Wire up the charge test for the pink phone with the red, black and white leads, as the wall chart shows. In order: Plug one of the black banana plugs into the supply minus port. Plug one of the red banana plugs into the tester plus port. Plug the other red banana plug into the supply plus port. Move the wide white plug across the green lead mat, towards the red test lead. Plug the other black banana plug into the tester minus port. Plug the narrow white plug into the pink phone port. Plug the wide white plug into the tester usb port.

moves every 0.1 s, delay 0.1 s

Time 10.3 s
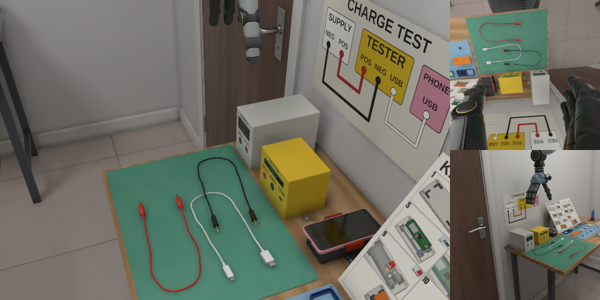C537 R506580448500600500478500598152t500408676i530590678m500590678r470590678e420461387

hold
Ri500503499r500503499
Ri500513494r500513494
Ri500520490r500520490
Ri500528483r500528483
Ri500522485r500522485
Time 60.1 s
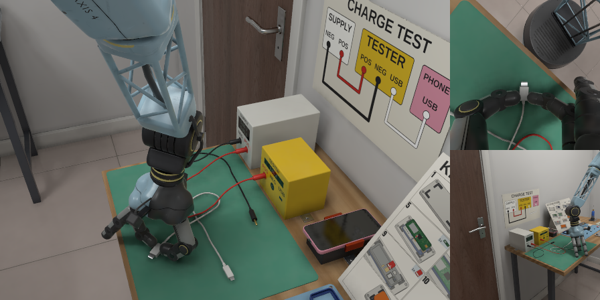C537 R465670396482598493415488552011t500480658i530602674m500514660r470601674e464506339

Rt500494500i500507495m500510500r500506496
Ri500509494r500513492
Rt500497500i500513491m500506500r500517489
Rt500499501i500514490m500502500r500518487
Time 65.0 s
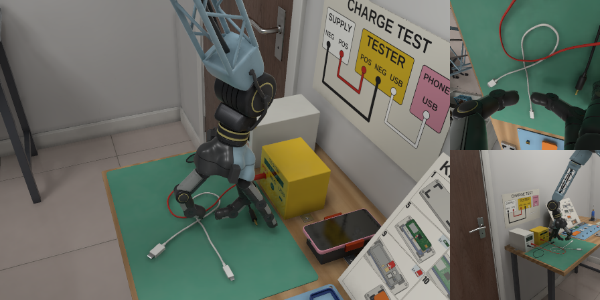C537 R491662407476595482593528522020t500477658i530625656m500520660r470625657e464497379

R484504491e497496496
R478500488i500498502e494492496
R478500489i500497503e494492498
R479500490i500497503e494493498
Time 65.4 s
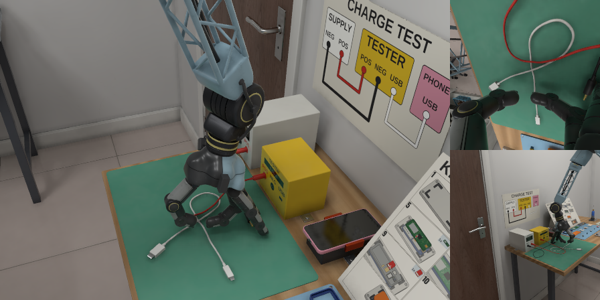C537 R486664404477596482594527522020t500477658i530627655m500520660r470625657e463496378

R479501490i500497503e495494498
R478500489i500496504e495494498
R478500490e495493499
R478500489e495494499
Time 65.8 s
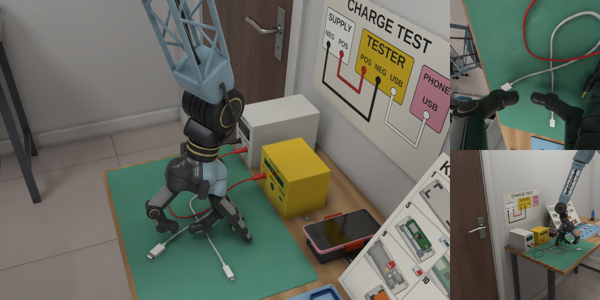C537 R476664400477596482594527522020t500477658i530626656m500520660r470625657e459491377

R480499490e495494499
R490493495e494493497
R501486500i500496503e492492496
R505480503i500499500e489489494
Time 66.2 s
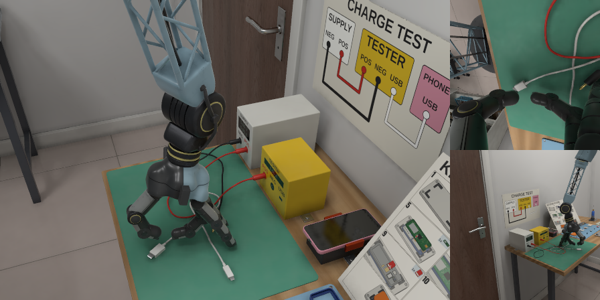C537 R470663397477596482594527522020t500477658i530624658m500520660r470625657e457489376

R503478501i500502498e488487494
R500485500e491491495
R500494500e497497498
R500500500e500501500
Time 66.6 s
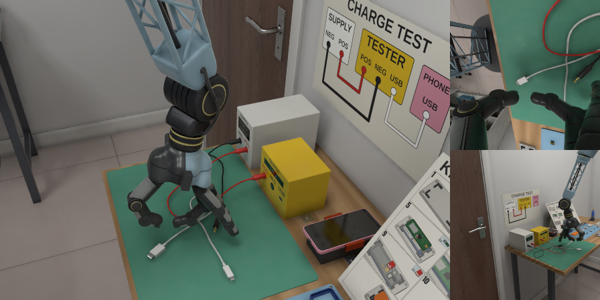C537 R471655398477596482594527522020t500477658i530624657m500520660r470625657e453484374

Re501500500
hold
R503500505500504497500
R508499514501512493500
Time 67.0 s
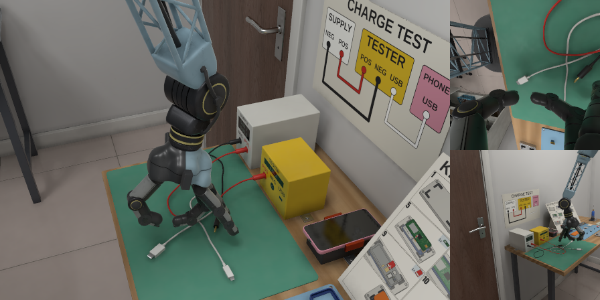C537 R471655398476595482594527522020t500477658i530625657m500520660r470625657e453484375

R513498523501519488500
R517499528501522485500
R519500530500523484500e487492537
R524504530499523484500e493499536
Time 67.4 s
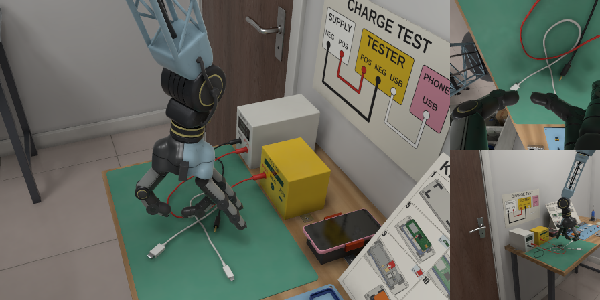C537 R477655407488599487599511497020t500477658i530625657m500520660r470625657e449481386

R532512528498522485500e503510536
R537519526498520487500e511518536
R535521520498515490500e512521533
R527517512498509493500e509518527
